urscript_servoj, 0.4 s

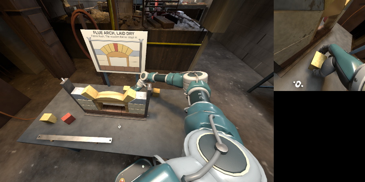R joints 69 53 -95 71 128 -56 -71, 532 -238 59, -17 5 -98, 30 95 0, 62, tips 15 9 124, 24 88 126, 6 83 125, -10 40 66, -21 39 60. Torso joints 684. Base. Camera 123 -42 683, 58 -32 -75, -48 -88 0
servoj([1.2093, 0.9323, -1.6596, 1.2394, 2.2263, -0.9848, -1.2467])
rq_move(91)
set_thumb([0.015, 0.009, 0.124])
set_index([0.024, 0.088, 0.126])
set_middle([0.006, 0.083, 0.125])
set_ring([-0.010, 0.040, 0.066])
set_little([-0.021, 0.039, 0.060])
set_torso([0.684])
set_base([0.000, 0.000, 0.0000])

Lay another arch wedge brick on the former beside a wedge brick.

servoj([1.2075, 0.9330, -1.6588, 1.2395, 2.2260, -0.9837, -1.2481])
rq_move(115)
set_thumb([0.015, 0.013, 0.124])
set_index([0.024, 0.082, 0.126])
set_middle([0.006, 0.081, 0.125])
set_base([0.000, 0.000, 0.0001])
